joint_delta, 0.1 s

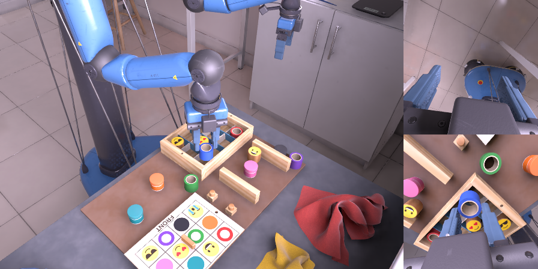R joints 5 2 110 0 -113 48, 436 -246 859, 0 0 -100, -80 -60 0, 35. L joints 12 10 100 0 -110 -12, 480 300 855, 0 0 -100, 0 -100 0, 94. Torso joints 693. Base. Camera 702 -821 1490, -31 65 -69, 90 43 0

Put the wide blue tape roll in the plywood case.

R492483511500505583497 B500500500
